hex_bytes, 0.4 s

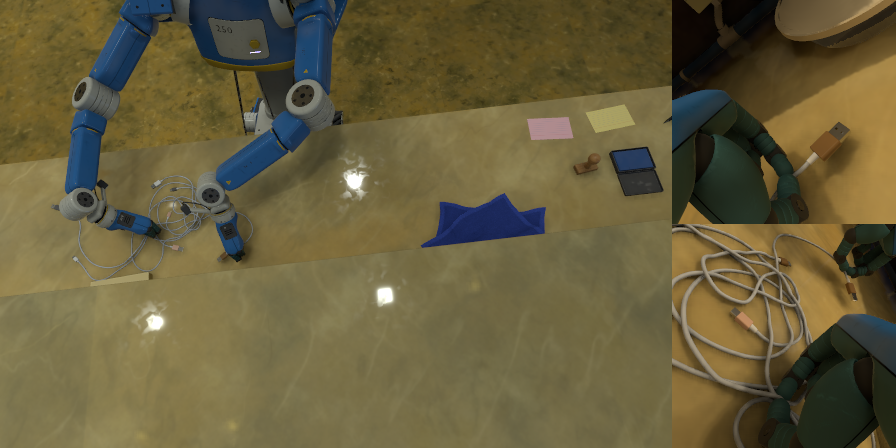R -604 1231 460, 0 100 0, 97 0 -23, 0, tips 18 35 106, 20 49 107, 6 45 63. L -335 1206 395, -3 100 3, -41 -4 91, 0, tips 18 -36 106, 20 -49 107, 7 -45 63. Base. Camera 1226, -4 93 36, 100 5 0

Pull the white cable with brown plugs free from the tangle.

800800800800800800FFF8008008008008008008008008008057FD809800800800FE6800800800800800800800800800800800800
